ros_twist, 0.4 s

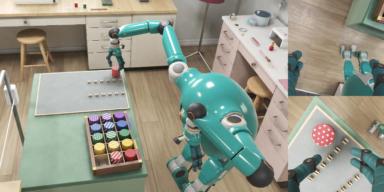R 296 -639 114, -1 2 -100, -47 88 2, 56, tips 0 -37 146, 12 36 146, -12 36 147. L 330 251 247, -1 -1 -100, 0 -100 1, 126, tips 0 75 145, 12 -74 147, -12 -74 147. Base. Camera 915 924 1242, -37 -68 -63, -90 43 6

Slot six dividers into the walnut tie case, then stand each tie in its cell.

right_twist: {linear: {x: -0.046, y: -0.099, z: -0.001}, angular: {x: 0.00, y: -0.02, z: -0.02}}
right_gripper: {position: 0.057}
right_thumb: {thumb_x: 0.000, thumb_y: 0.000, thumb_z: 0.000}
right_index: {index_x: 0.000, index_y: 0.000, index_z: 0.000}
right_middle: {middle_x: 0.000, middle_y: 0.000, middle_z: 0.000}
left_twist: {linear: {x: 0.000, y: 0.000, z: 0.000}, angular: {x: 0.00, y: 0.00, z: 0.00}}
left_gripper: {position: 0.126}
left_thumb: {thumb_x: 0.000, thumb_y: 0.000, thumb_z: 0.000}
left_index: {index_x: 0.000, index_y: 0.000, index_z: 0.000}
left_middle: {middle_x: 0.000, middle_y: 0.000, middle_z: 0.000}
cmd_vel: {linear: {x: 0.000, y: 0.000}, angular: {z: 0.000}}
